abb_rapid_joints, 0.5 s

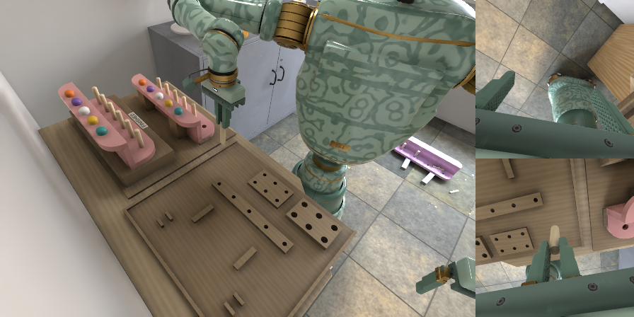R joints 126 79 -116 135 131 -107 110, 327 -322 211, 1 1 -100, -36 -93 -1, 14. L joints 76 49 -74 95 114 -112 81, 498 278 111, 0 0 -100, 0 -100 0, 110. Torso joints 368. Base. Camera 797 -83 638, -63 -25 -74, -42 91 5
T_ROB_R: MoveAbsJ [126.4,79.1,-115.9,135.4,130.9,-107.2,110.4], vmax, fine, tool0;
T_ROB_R: g_MoveTo 14.4;
T_ROB_L: MoveAbsJ [75.6,48.8,-74.1,94.8,113.7,-111.9,80.5], vmax, fine, tool0;
T_ROB_L: g_MoveTo 110.0;
Set_torso [367.6];
Set_base [0.0,0.0,0.0];

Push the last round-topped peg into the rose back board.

T_ROB_R: MoveAbsJ [126.5,107.4,-108.2,138.3,140.1,-131.0,101.5], vmax, fine, tool0;
T_ROB_R: g_MoveTo 0.3;
